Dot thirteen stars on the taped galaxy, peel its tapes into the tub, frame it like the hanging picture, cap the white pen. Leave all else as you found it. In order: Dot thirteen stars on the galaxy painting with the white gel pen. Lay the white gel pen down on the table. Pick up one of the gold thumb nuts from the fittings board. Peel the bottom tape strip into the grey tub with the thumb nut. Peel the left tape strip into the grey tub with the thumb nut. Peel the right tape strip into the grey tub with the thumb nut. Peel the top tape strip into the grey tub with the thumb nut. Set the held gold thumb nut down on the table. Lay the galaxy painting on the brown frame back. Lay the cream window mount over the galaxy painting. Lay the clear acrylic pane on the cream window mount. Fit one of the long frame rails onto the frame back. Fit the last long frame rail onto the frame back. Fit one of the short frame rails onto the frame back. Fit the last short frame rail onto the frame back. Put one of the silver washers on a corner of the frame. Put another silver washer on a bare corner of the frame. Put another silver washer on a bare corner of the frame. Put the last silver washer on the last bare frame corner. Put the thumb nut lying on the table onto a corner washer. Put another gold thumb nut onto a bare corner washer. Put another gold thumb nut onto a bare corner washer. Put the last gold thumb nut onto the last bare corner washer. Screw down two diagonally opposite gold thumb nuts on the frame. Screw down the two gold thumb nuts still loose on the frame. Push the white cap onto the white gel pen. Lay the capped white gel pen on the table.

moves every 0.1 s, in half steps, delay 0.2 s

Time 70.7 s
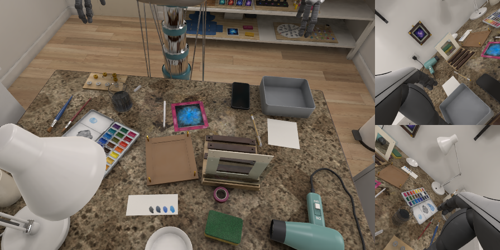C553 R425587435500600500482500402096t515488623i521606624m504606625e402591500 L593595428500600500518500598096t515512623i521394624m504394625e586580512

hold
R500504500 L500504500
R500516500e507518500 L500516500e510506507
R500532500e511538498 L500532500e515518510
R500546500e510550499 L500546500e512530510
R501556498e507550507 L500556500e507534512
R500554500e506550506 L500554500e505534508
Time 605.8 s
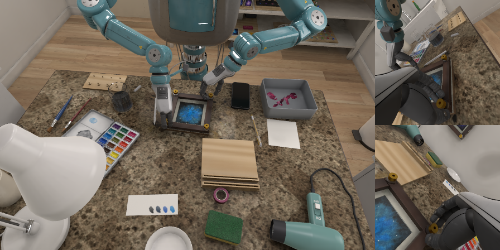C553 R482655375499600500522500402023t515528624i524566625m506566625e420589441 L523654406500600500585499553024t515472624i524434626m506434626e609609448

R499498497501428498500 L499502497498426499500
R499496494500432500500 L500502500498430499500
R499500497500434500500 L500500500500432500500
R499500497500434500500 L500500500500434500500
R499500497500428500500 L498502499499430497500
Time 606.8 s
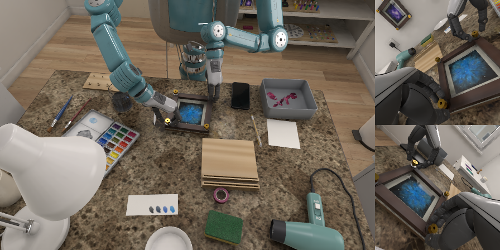C553 R482655374500600500599500487023t515528624i524566625m506566625e431589438 L522654406499600500478500598024t515472624i524434625m506434626e583628454

L500502500501500498500
hold
hold
Rt500504500i499495500m500496500 L498500499500504500500t500495500i500505500m500505500
R500500500500504500500t500505500 L498500499500506500500t500494500
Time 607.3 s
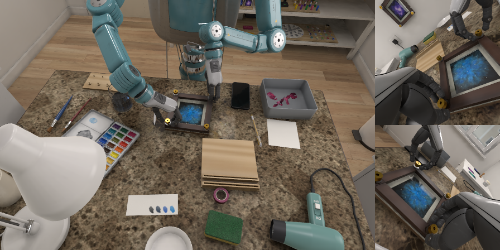C553 R482655374500600499599500487023t515528624i524566625m506566625e432589438 L522654406500600500477500597024t515472624i524434625m506434626e583628454

R500500500500506500500i500494500m500496500 L500500500500506500500t500494500i500506500m500506500
R499500502500506500500t500504500i500494500m500496500 L499500502500506500500t500495500i500506500m500506500
R499500502500508500500t500504500i500494500m500496500 L499500502500508500500t501500500i500506500m500503500
R500500500500516500500t500499500i500499499m500496500 L500500500500514500500t500498499i499502499m500502499
R498500499500538500500m500495500 L500500500500536500500t501493498i499503499m500504498
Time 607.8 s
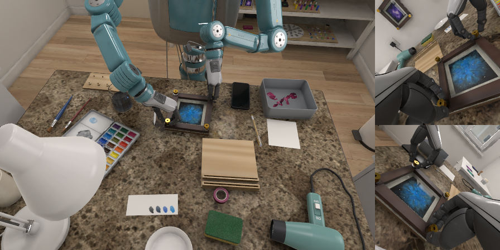C553 R482654374500600499599500483013t515532624i524560626m506561625e430590438 L522654406500600500482500598012t515467625i525441626m506440626e584627454

R498500499500560500500t501505499i499495499m500499500 L500500500500560500500t501487496i498505498m500506497
R499500502500570500500t501510498i499492499m500497498 L502500501500570500500t500489497i499505498m500505498e572462492
R501500503500568500500t502515496i498490498m500496497 L502500501499570502500
R501500503501566498500i498491497m500495497e477490506 L501500498501566503500t500489497i499506498
R502500501501568498500t503514496i498491497m500494498e487524513 L501500498502566501500t500487496i499507498m499506497
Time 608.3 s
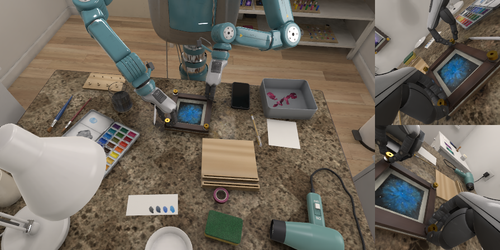C553 R481655374499600499582501442009t514534624i524558626m506558625e420587441 L522654406501600500526500597010t516466624i524441626m507441626e595623453

R502502501501580498500t504514496e502552518 L500500500500578500500m499507497
R503500499498594499500t505514496 L502500501500592500500
R503500499498602499500m500494497 L503500499502598501500
R503500499498602499500 L502500497502600501500
R501500498500604500500 L500500496502602501500
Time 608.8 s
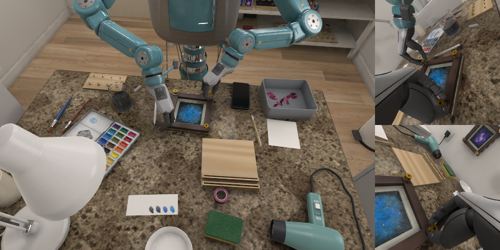C553 R482655375500600500514500401008t512534624i525556626m506558625e421594443 L523654406501600500588499547009t516465624i524442625m506442625e609607447

R503500499500606500500e592508479 L499500497502604501500
R502500501500608500500 L500500500502606501500
R502500501502606501500e616492482 L500498500500608500500t498487496m500504498
R501502503502594501500t506514496i497491497e610476485 L499498502500594500500
R501500503502576501500e596464488 L497498501502576501500
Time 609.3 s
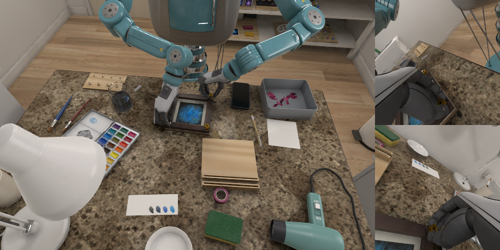C553 R482655374501600499428500431008t513534624i525556626m507558625e444597439 L523654406500600500590500456008t516465624i525442626m506442625e598602435

R501500503502566501500 L497500501500564500500
R501500503502554501500 L500500500500554500500
R501500503500532500500 L500498500500532500500
hold
hold
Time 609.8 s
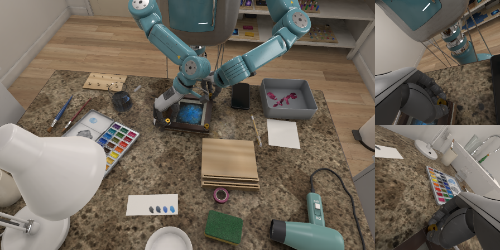C553 R482655374500600499403500477008t514534625i524557626m507558625e467590439 L523654406500600501555501416008t516464624i525442626m506441625e585600429

Ri498490496m499496498
Lt498488496i498507497m501506498
hold
R501502503
hold
hold
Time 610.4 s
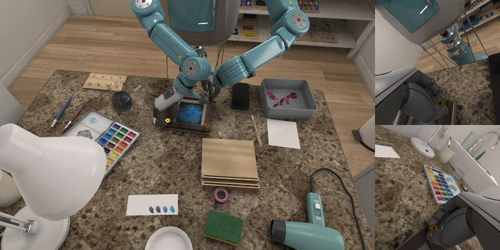C553 R482655374500600499403500478008t515534624i524557626m506558625e467590440 L522654406500600501554501416008t515465624i524441625m506441626e585600428

R502500501500498500500t504512496m500497499 L500498500500498500500t499490497i498507498m499505498
R500500500500496500500t502506499i499495499m500498500 L501498503500496500500t499495499i499503499m500502499
R500500500500492500500t500499500i500501500m500500499 L501500503500492500500t500501500i500499500m501500500
R500500500500488500500t500499500m500501500 L499500502500488500500m501499500
R501502498500466500500t500498500i500502500m500502500 L500500500500466500500t500501500i500498500m500498500
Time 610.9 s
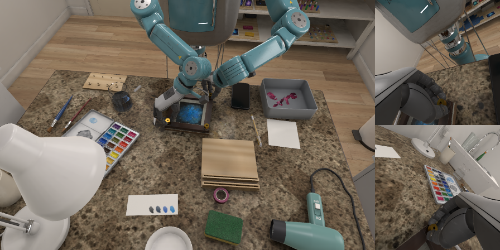C553 R482655374500600499403499476009t515534625i525558626m506558625e465591439 L523654406500600500556500417010t515466625i524441625m506441626e586600429

R501500498502440501500t500498500i500502500m500502500e411512490 L502500501500442500500t500501500i500498500m500498500
R499500502502426501500t500496500i500503500m500504500 L502500501500426500500t500503500i500496500m500496500
R499500502500412500500t500494500i499508499m500508500 L500500500500412500500t500506499i500494499m500494499
R500500500501400498500t501496499i499506499m500506500e389492506 L500500500500400500500t500505500i500496500
R500498500501396498500m501503500 L501500503500396500500m499498500
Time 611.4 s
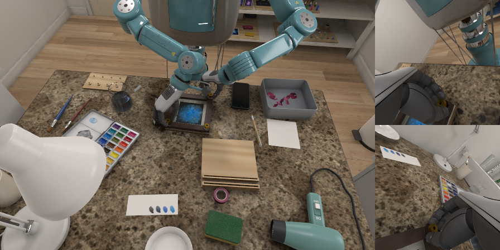C553 R482655374499600500424499435017t514530625i525562626m506562625e443594438 L523654406500600500587500451017t515469625i524437625m507437626e599602436

R500498500500398500500 L501500503500396500500i499500500
R500500500500396500500i500499500e418476516 L499500502502396501500e525536550
R500500500501396498500t500500501i500499500 L499500502502396501500
R498498499501406498500 L500502500500406500500
R499498497501418498500e477466499 L499500497498418499500
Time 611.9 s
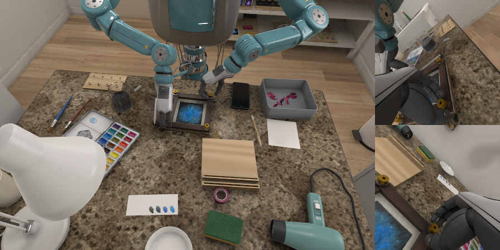C553 R482655375499600500499500400025t515527624i524567625m507567625e423590440 L523654406500600500595499533025t515473625i524434625m506433626e609606446

R499498497500426500500 L499500497498424499500
R499498494500432500500 L500500500500430500500
R498498496500436500500 L500502500500434500500
R499498497500438500500 L500502500499436497500
R501500498500432500500 L498502499499432497500
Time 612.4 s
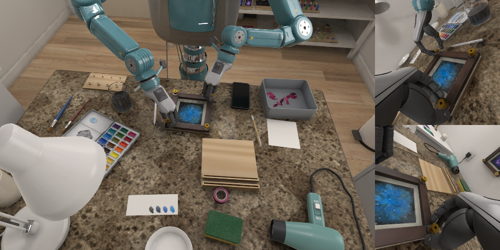C553 R482655375499600500567501426024t515527625i524566625m507567625e417583440 L522654406499600500547500588025t515473625i523434625m506433626e602618453

R501502498500424500500 L498500499500426500500
R502502501500426500500 L499500502500428500500
R502500504500452500500 L499502502501454498500
L500500500
R500500500500496500500
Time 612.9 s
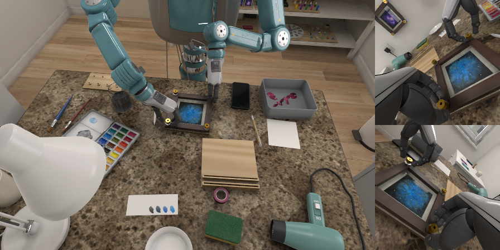C553 R482655374500600500599500484024t515527625i524566625m507567625e431589438 L522654407499600500481500598025t515473625i523434625m506433626e583629455

L500500500498500499500
hold
hold
R498500499
hold
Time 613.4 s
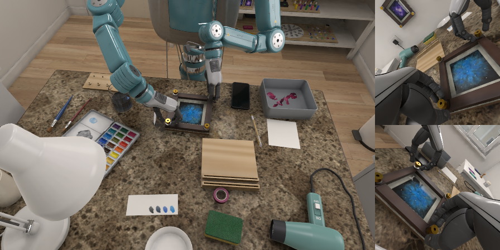C553 R482655374500600500599500488024t515527625i524566625m507567625e432589438 L522654407500600500477500597025t515473625i523434625m506433626e582629455

R500500500500502500500t500506500i500495500m500496501 L500500500500502500500t501494500i500504501m500506500
R500500500500504500500 L498500499500504500500
R500500500500506500500t500506500i500494500m500495500 L497500501500506500500t500494500i500505500m500506500
R500500500500506500500t500506500i500494500m500494500 L499500502500506500500t500495500i500507500m500506500
R500500500500506500500t500501500i500494500m500494500 L500500500500508500500t500495500i500507500m500501500
R500500500500510500500t500503499i500498499m500499499 L500500500502510501500t500500499i500506500m500501499
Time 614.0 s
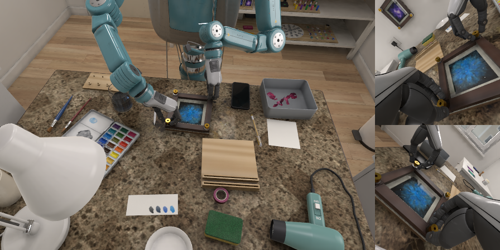C553 R482655374500600500599500484013t515533625i524560626m507561626e430590438 L522654407500600500481500598013t515467625i524440626m506439626e583628455

R500502500500526500500t500508497i499497498m499498498 L500502500502524501500t500494498i500503498m500505498
R498502499499550502500t501514495i499496498m499496497 L500502500500548500500t501489496i499504497m500507497
R498500499499566502500t502516495i498494498m499493497 L502500501500566500500t501488497e569468492
R500498500498570499500i498493498 L502500501500570500500
R502500501499566497500 L503500499500566500500t500489497i499505499
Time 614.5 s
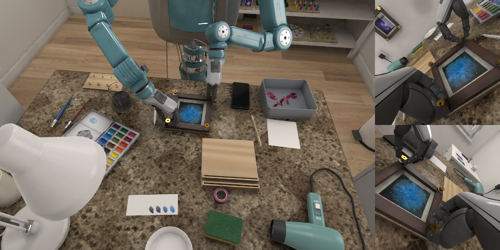C553 R482655374498600500591501459009t515535624i524559625m506560625e424589440 L522654407500600500507500600010t516466624i524442625m506441626e589626455

R501500503499564497500e483498508 L501500498500564500500t499488496i499506498m500507497
R502500504501568498500t503513496e493534515 L501500498502570501500t500486496i498508498m500508497
R502500501501582498500e507552514 L501500498502582501500
R501500498500594500500 L501500498502592501500t500486495
R501498498498602499500 L501500498501598503500i499506498
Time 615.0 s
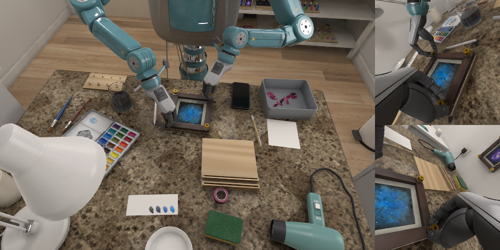C553 R482655375499600500543501410008t514536624i524558625m506560625e417590443 L522654407501600500571499570009t516466625i524442626m507441626e606613451

R501500498498606499500 L502500497501602503500
R499500497500608500500e585520483 L502500497500604500500
R498500499502608501500 L500500496500606500500
R500500500502608501500e609498482 L499500497502608501500
R501500503500604500500e612482482 L498500499502604501500
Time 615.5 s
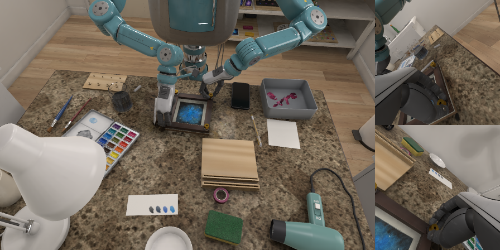C553 R482655374501600500453500412008t514535624i524558625m506560625e435597440 L523654406501600500599499485009t516465624i524442626m507441626e604603440

R501500503499586502500 L500498500500586500500
R501500503501570503500e594468494 L500498500500570500500
R500498500502562501500 L498500499500562500500
R500498500500544500500 L498500499500546500500t498487496m499507497
R501500503500520500500 Lt498489496i499505498m499506497
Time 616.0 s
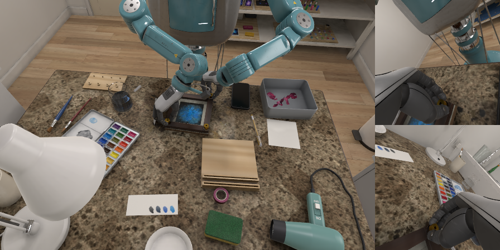C553 R482655374500600500405500469008t514536624i524558625m506560625e462591438 L523655406500600501562501422009t517466624i524442626m507441626e588601430

Lt498487496i499506498m499507497
L500498500498500499500t499489496i499505498m500506497
Lt499490497i499504498
Rt504512496i498492497 Lm500505498
Rt502506499i499496499m500497499 Lt499495499i499502500m500503499
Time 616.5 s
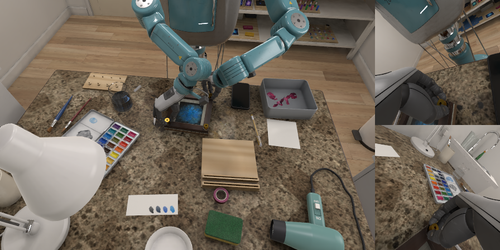C553 R482655375499600500403499478008t514536624i524559626m506560625e467590439 L523654406500600500554500416010t516466624i524442625m506441626e585600429

R499500502500496500500t499500500i500501500m500501500 L500500500500496500500t500499500i500500501m499500500
R498500503500494500500t500499500 L500500500500494500500t500501500i500499500m500499500
R496500502500492500500t500499500i500502500m500501500 L500500500500492500500t500501500i500499500m500499500
R498500499500474500500t500498500i500502500m500502500 L500500500500474500500t500502500i500498500m500498500
R498500499500446500500t500497500i500503500m500504500 L500500500500446500500t500503500i500497500m500497500
R497500501500426500500t500493500i500505500m500506500e395508494 L500500500500426500500t500506499i500494499m500495499
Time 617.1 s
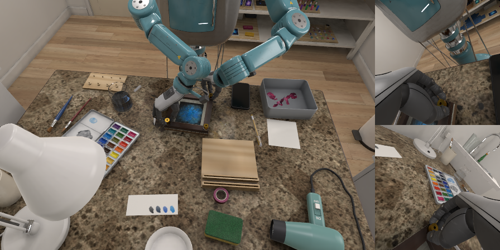C553 R482655375500600500404499472013t514534625i524561626m506562625e460592438 L523654406500600500559500420013t516468625i524440626m506439626e588601430

R499500502500412500500t501494500m500504500 L502500501500410500500t500504499
R502498501500400500500t501497500m501501500 L502502501500400500500
R502500501501396498500e394484510 L501502503500396500500
R500500500503398499500 L499500502500398500500
R500498500502396501500 L499498502501398503500e531530548
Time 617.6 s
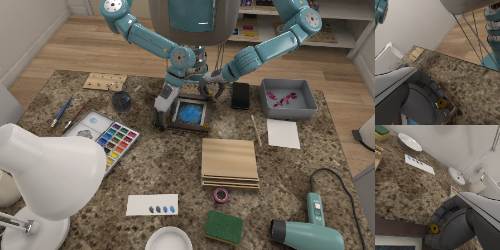C553 R482655375499600499450499413024t515527625i524566626m506567625e432591438 L523655406501600500599499483024t516473624i524434625m506434625e605604441

R500498500500394500500 L499500502501396503500t499500501
R498498499501404498500e449470510 L500500500500402500500
R498500499501418498500e473462501 L498498499500414500500
R499498497501426498500 L500500500500424500500
R500496496501432498500 L501502498498430499500
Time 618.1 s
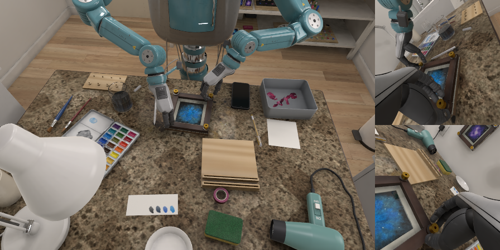C553 R481655376499600500538501408024t515528625i524566626m507566625e417584441 L523654406500600500574500567024t515473625i524434625m506434625e607613451

R500498496498436499500 L500502500498436499500
R499500497500438500500 L498502499501438498500
R500500500500434500500 L500500500501436498500
R501500498500428500500e547540494 L500500500501430498500
R501500498500424500500 L498500499498424499500
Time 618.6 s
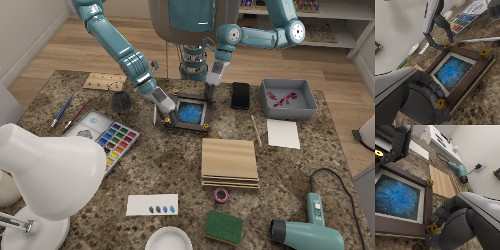C553 R481655375499600500584501445024t515528625i524566626m507566625e420586440 L523654406500600500522500598024t515473625i524434625m506434625e594624454

R501502503500442500500 L498500499498444499500
L499500502501476498500
R499500502499494502500
hold
R501500498500500500500 L500500500498500499500
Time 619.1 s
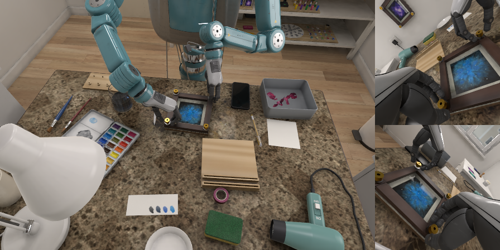C553 R481655375500600500599500487024t515528625i524566626m507566625e430590438 L522654406500600500477499597024t515473625i524434625m506434625e582629455

hold
Rt500505500i500494500m500496500 L500500500500502500500t500495500i499503500m500504500
R499500502500502500500t500507500i500493500m500495500 L498502499t500494500i499504500m500505500
R499500502500504500500i500493500m500495500 L498500499500504500500t500494500m500505500
R497502501500506500500t500506500i500493500m500494500 L498500499500506500500t500494500i500504500m500505500
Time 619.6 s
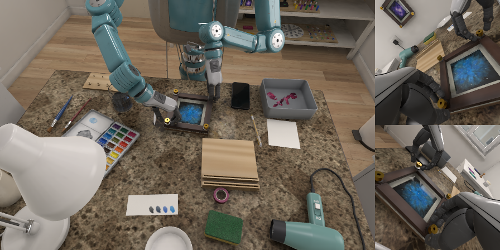C553 R481655375500600500599500488019t515530625i524564626m507564625e430590438 L522654406500600500478500598020t515470625i524435625m506435625e582629455

R500500500500508500500t500500499i500493500m500495500 L500500500500508500500t500495500i500504500m500505500
R500500500500510500500t501503499i499497499m500499499 L500500500500510500500t500499500m501500500
R498502499500518500500t501509498i499496498m499497498 L500500500500518500500t500500499i500504500
R498502499500542500500t502515496i498495497m499495497 L500500500500542500500t501493498i500501500m500503499
R498500499499566502500t502512497m500495498 L502500501500564500500t501487496i499503499m499507498
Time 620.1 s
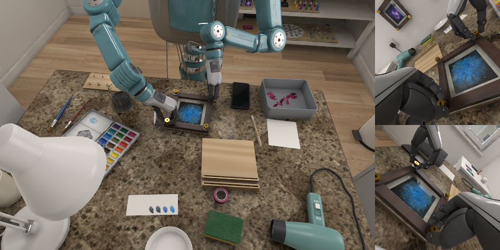C553 R481655375500600500598500480011t514532625i524557626m507560626e427590439 L522654406500600500485500599012t515467625i524440625m507439626e585628455

R500500500500574500500m500495498 L502500501502574501500t501485495i499504498m499508497
R502500501501572498500t501512496i498492498m500494498e468494513 L501500498502572501500t500485496i499506498
R502500501501570498500t501513495i498492497e482522517 L501500498501570503500t500486496m500508497
R502500501499574497500t501514495m500493497e495538516 L501500498499574502500t500486495i499506498m500507497
R501500498498582499500 L500500500500580500500
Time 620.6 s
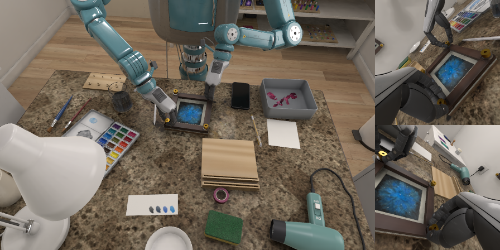C553 R481655375499600500571501430009t515535624i524557626m506560625e416589443 L522654406501600500542500591009t516464625i524440625m506441625e601619454

R501500498498590499500t503514496 L500500500502586501500t499487495i499505498
R501500498500598500500 L500500500502594501500t499486495
R501500498500602500500 L501500498502602501500
R501500498500606500500e583520482 L501500498502606501500i499506498
R501500498500608500500 L501500498502606501500
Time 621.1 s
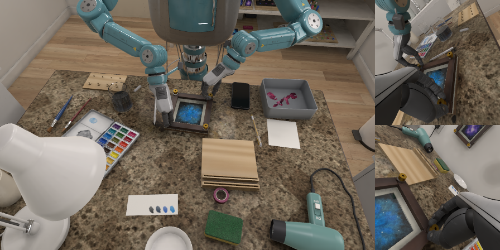C553 R482655375500600500500500400009t514535624i524557625m507560625e425598443 L523655406501600500594499534008t516464624i524440625m506441625e608606446

R501500498500608500500 L500500500500606500500
R502500501502604501500e615480481 L499500502499604502500
R503500502502588501500e603460481 L499500502502588501500
R502500501501572503500e593458489 L499500502500572500500
R502500501500564500500 L497498501500564500500
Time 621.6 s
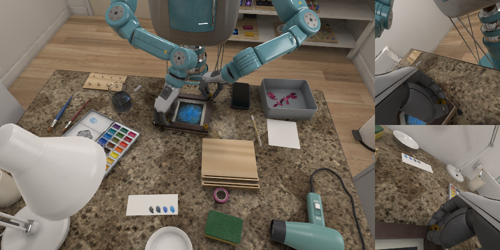C553 R482655374500600500419500441008t515535624i524556625m507561625e451596439 L523655406500600500583500444008t516464624i524440625m506441626e593603433

R502498501500548500500i499495498m499491496 L499498502500548500500
hold
R501500503500506500500 L500500500498506499500t499489496i499505498
Rt501511497i499495499m499492497 Lt498491498i499504499m500506498
Rt500509497i499497499m499493497
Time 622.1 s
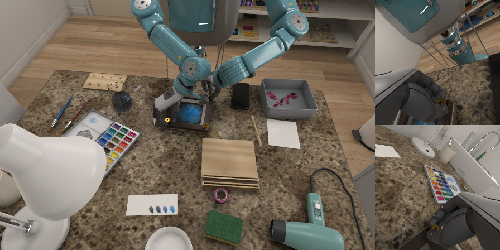C553 R482655374500600499403500477008t515536624i524556625m506561625e466591439 L523655406500600500555501416008t516464624i524440625m506441626e585601429

R501500503502498501500t500504499i500498500m500497499 L500500500500498500500t499495499i499502500m500503499
R500500504502496501500t500501500i500500499m501500500 L499500502500496500500t500500499i500501500m500500499
R500500504500494500500t500499500i500500499m501501500 L501500503500494500500i500499500m500499500
R500500504500492500500t500499500i499501500m500501500 L501500503500492500500t500501500m500499500
R500500500500476500500t500498500i499501500m500502500e454500494 L500500500500476500500t500501500i500497500m500498500
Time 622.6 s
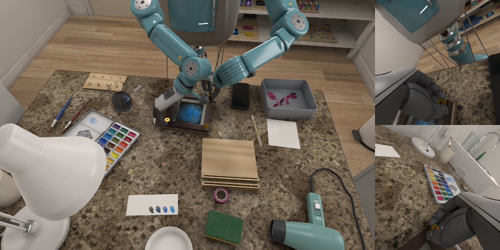C553 R482655375499600500403499476010t516534625i525558626m507562626e464592439 L523654406500600500556500417011t516466625i524440626m506440626e586601429

R498500499500448500500t500497500i500502500m500503500 L500500500500446500500t500502500i500497500m500497500
R499500502500424500500t500494499i500507499m500506499 L502500501500424500500t500506500i500494500m500494500
R499500502501410498500t500495500i500507500 L501500503500410500500m500496500
R500500500501400498500m500501500 L500500500500400500500i500498500
R500498500500396500500e395484511 L502500501500396500500
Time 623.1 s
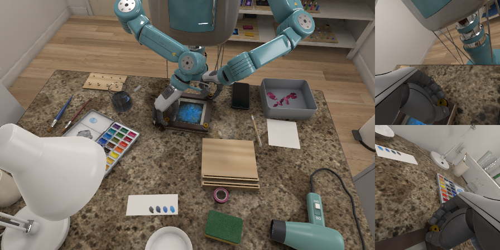C553 R482655375499600499417499444018t516531625i524561625m507566625e449593438 L523655406500600500581500441018t516469625i524436625m506436626e594603434

R499498502500396500500 L501500503500398500500
R500498500500398500500 L499500502500398500500
R500500500501398498500e434474514 L499500502501398503500
R501500498501406498500 L498500499499404502500
R499498497501416498500 L500500500500414500500
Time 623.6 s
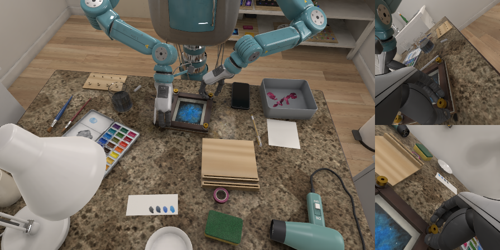C553 R482655376499600500504500400024t515527625i524566625m507567625e420589441 L523655407501600500593499538024t516472625i524434625m506434626e609608448

R499498497500422500500 L498500499500422500500
R499498497500430500500 L499500497500428500500
R499498494500436500500 L500502500498432499500
R499500497500436500500 L500500500498436499500
R500500500500432500500 L498500499501434498500
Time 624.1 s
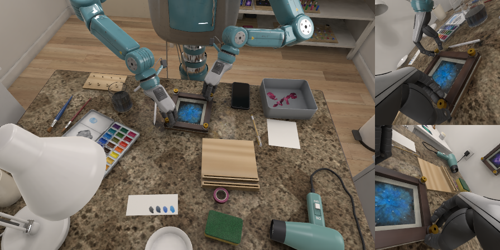C553 R481655376499600500565501424024t515527625i524566625m507567625e416584441 L522654407499600500549500587024t516473625i524434625m506434626e603617453

R500500500500426500500 L498502499501428498500e429534499
R501500498500424500500 L500502500501426498500
R502500501500446500500 L500500500499448497500
R503498502498476499500 L499500502498478499500
hold
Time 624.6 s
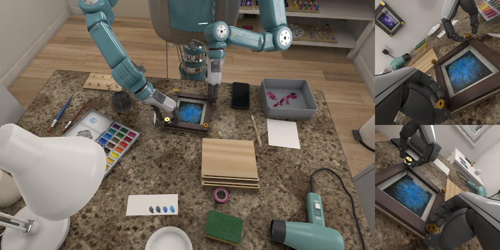C553 R481655375500600500598500482024t515527625i524566625m507567625e429590438 L522654407499600500482499598024t516473625i524434625m506434626e584628454

hold
R498502499
hold
Rt500507500i500496500m500495500 Lt500494500i500505500m500505500
R498500503502502501500i500495500 L500500500500502500500t500493500m500506500
R497500505500504500500t500507500i500495500m500495500 L500500500500504500500t500493500i500506500m500506500
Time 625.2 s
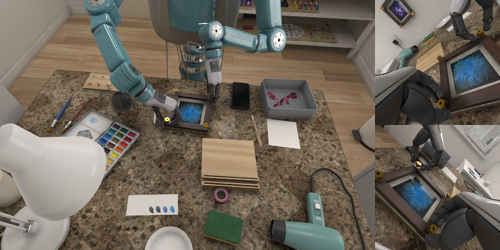C553 R481655375500600499599500488024t515527625i524566625m507567625e430590438 L522654407500600500478500597024t516473625i524434625m506434626e583628454

R499500502500506500500t500501500i500495500m500495500 L499500502500506500500t499494500i500506500m500506500
R500500500500508500500i500495500m500495500 L500500500500508500500t499500500i500506500m500506500
R500500500500510500500i500494500m500500499 L500500500502510501500t500496498i499502499m500503498
R497500501500520500500i500496500 L500500500501520498500t501490497i499503498m500504497
R498500499500544500500t500508498i499498499m500496499 L500502500500544500500t501484495i499505498m500505497
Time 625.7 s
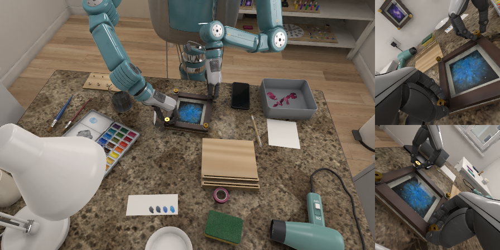C553 R481655376500600500599500483012t515532625i524559626m507560626e428590439 L522654407500600499482500598012t515467626i525441626m506440627e585627454

R499500497500564500500t501513496i498496497m499493498 L500500500500564500500t501483495i499507498m499507497e566468493
R501500498500570500500t502516495i498494497m499491497 L501500498500570500500t501485495
R502500501500570500500i499493497e470484506 L501500498502570501500
R502500501499568497500m500493497e482504510 L501500498501570503500i498507497
R503500499499572497500 L501498498501572503500
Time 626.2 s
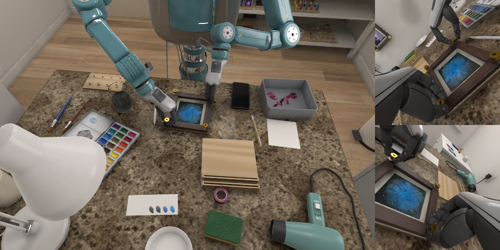C553 R481655376499600500583501445009t515535624i524558625m506559625e418586441 L522655407501600500524500597008t517464624i524441626m506441625e596622453

R503500499501580498500i498494498 L501500498500578500500
R504500498500588500500 L501500498500584500500t498487495
R504498498498594499500 L501498498502592501500
R504498498498600499500 L501500498502598501500
R504500498500604500500e579522482 L500500496501602503500
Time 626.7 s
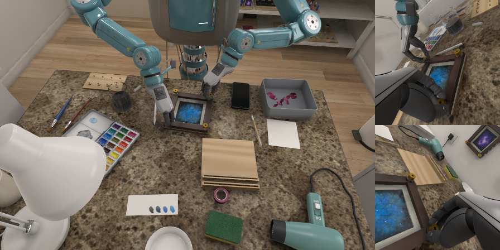C553 R481655376499600500529500404008t515535624i524557625m506559625e418590442 L522655407501600500580499559008t517464624i524441625m505442625e608610449

R502500497500606500500 L499498497501604503500
R502498497500606500500 L499498497500606500500
R502500501502606501500e617500488 L498498499500606500500
R501500503502594501500e610482488 L499498502500592500500
R502498501502576501500 L499498502500574500500
